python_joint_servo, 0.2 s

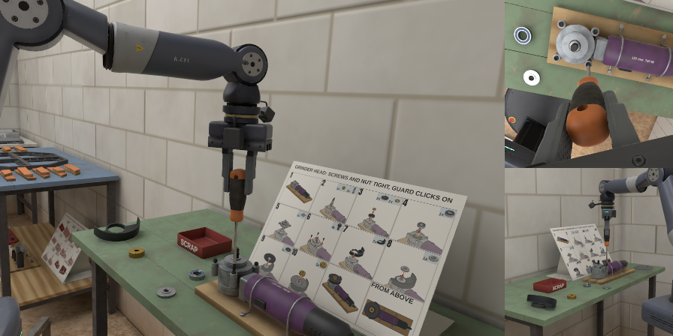R joints -7 31 61 0 88 134, 556 59 250, 1 0 -100, 80 -61 1, 31. Torso joints 453. Camera 348 -617 411, 32 93 -17, 95 -32 6
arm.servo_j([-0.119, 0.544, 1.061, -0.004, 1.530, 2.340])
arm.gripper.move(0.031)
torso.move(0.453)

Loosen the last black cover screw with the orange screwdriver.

arm.servo_j([-0.118, 0.548, 1.075, -0.003, 1.513, 2.139])
arm.gripper.move(0.000)
